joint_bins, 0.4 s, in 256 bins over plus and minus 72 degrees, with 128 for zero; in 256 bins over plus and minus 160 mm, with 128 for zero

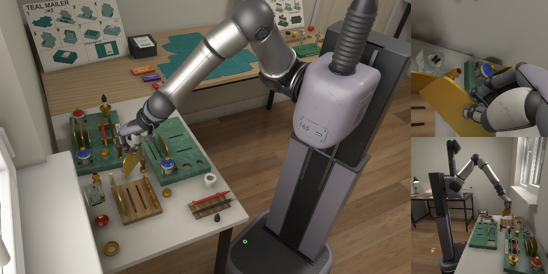R joints 142 -4 -26 112 -36 -11 83, 472 -358 173, 0 4 -100, 44 -90 -3, 0, tips 13 35 104, 19 45 105, 5 45 105, -8 36 46. Torso joints 749. Base. Camera 880 254 854, -58 -49 -65, -68 73 6

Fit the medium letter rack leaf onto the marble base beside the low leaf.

140 156 122 133 108 131 96 0 128 128 128 128 128 128 128 128 128 128 128 128 128 128 128 128
